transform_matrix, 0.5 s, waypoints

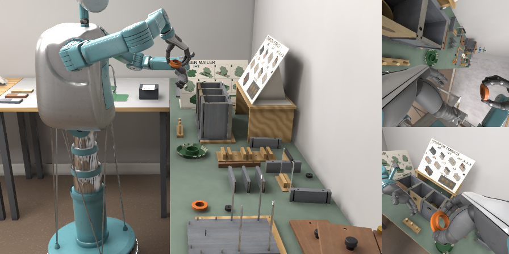R 437 -22 398, -16 29 -95, 99 9 -14, 48, tips 15 14 124, 24 77 125, 6 77 125. L 437 112 307, -45 -82 36, -33 53 78, 70, tips 15 -4 125, 24 -90 125, 6 -89 125. Base. Camera 420 -1833 788, 4 93 -36, 100 -4 2
right matrix: -0.050 0.986 -0.159 0.437 0.954 0.094 0.285 -0.022 0.296 -0.137 -0.945 0.398; gripper: 0.048; thumb: 0.015 0.014 0.124; index: 0.024 0.077 0.125; middle: 0.006 0.077 0.125
left matrix: 0.828 -0.332 -0.452 0.437 -0.234 0.529 -0.816 0.112 0.510 0.781 0.361 0.307; gripper: 0.070; thumb: 0.015 -0.004 0.125; index: 0.024 -0.090 0.125; middle: 0.006 -0.089 0.125
base: 0.000 0.000 0.000

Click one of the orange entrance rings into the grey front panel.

right gripper: 0.034; thumb: 0.015 0.031 0.122; index: 0.023 0.069 0.124; middle: 0.006 0.069 0.123
left matrix: 0.980 -0.126 -0.152 0.429 0.011 0.804 -0.595 0.055 0.197 0.582 0.789 0.308; index: 0.024 -0.089 0.125
